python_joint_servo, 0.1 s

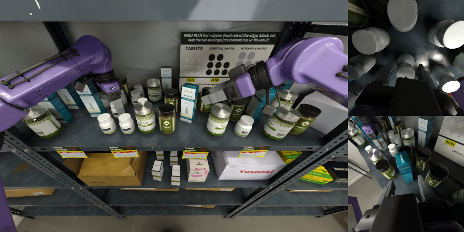R joints 137 63 79 112 -34 -69 15, 472 -120 1358, 41 67 -61, 84 -54 -3, 63. L joints 125 42 76 79 -18 -132 41, 537 243 1262, 0 0 -100, -71 -70 0, 65. Torso joints 826. Base. Head 0 40. Camera 135 -1 1552, 77 0 -64, 0 -100 0
right.servo_j([2.393, 1.095, 1.386, 1.955, -0.589, -1.204, 0.269])
right.gripper.move(0.063)
left.servo_j([2.190, 0.728, 1.331, 1.384, -0.308, -2.311, 0.714])
left.gripper.move(0.065)
torso.move(0.826)
base.move(0.000, 0.000, 0.000)
head.move(0.000, 0.698)

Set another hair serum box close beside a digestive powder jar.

right.servo_j([2.382, 1.083, 1.389, 1.948, -0.596, -1.180, 0.253])
left.servo_j([2.192, 0.740, 1.346, 1.399, -0.333, -2.291, 0.707])
